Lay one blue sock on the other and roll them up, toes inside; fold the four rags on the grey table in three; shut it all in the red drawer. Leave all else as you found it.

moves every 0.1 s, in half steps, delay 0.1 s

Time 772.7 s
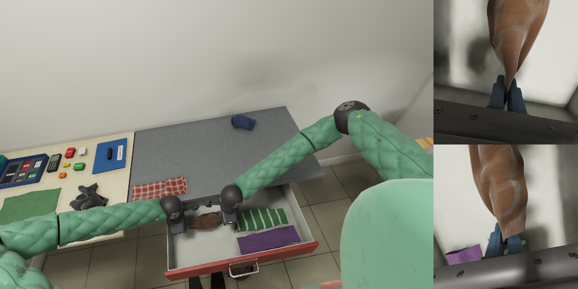C549 R493746350481598497484499599008e610638392 L449746343505600500517500401007e363618281

R503526498 L503528498503500501500
R503522498 L502524496
R503518498 L501518497
R502512499 L502510499
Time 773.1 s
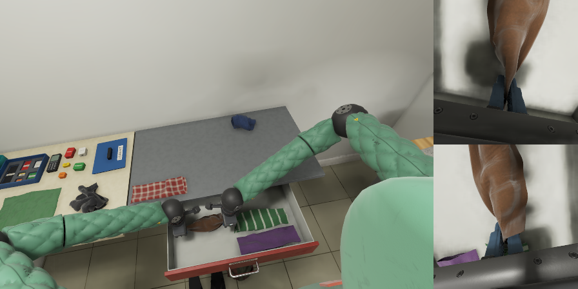C549 R493752350481598497484500599008e609641391 L449752342505600502517501401007e364621282

R503510498 L502508499
R503506498 L502508499
R502502499
hold
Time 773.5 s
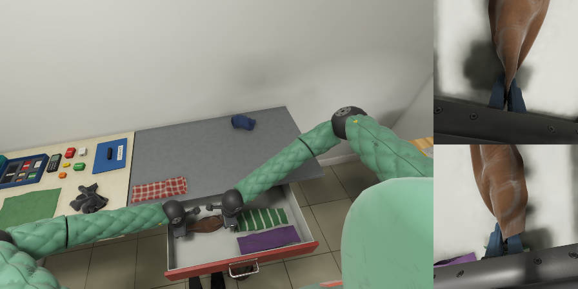C549 R493754350481598497484500599008e609642390 L449754343505600502517501401007e364623283

hold
R502498499500498500510 L501496497500500500505
R502498499498498501511 L501496497498500501511
hold
R502496499500500500516 L502496499500500500515
